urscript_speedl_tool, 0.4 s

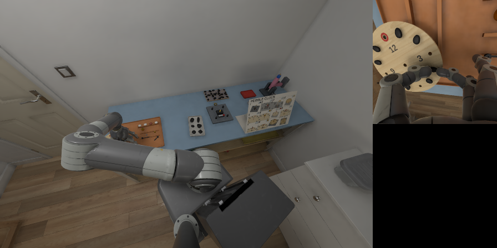R -485 877 422, -17 99 -2, 98 17 13, 9, tips 0 -19 159, 30 95 176, 0 13 160, -30 95 176. Base. Head -34 57. Camera 939, 0 83 55, 100 0 0

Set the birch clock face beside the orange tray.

speedl(in_tool([-0.145, -0.054, 0.022, 0.00, -0.02, -0.02]), a=5)
rq_move(255)
set_thumb([0.000, 0.000, 0.000])
set_index([0.000, 0.000, 0.000])
set_middle([0.000, 0.000, 0.000])
set_ring([0.000, 0.000, 0.000])
set_base([0.000, 0.000, 0.000])
set_head([0.00, 0.00])
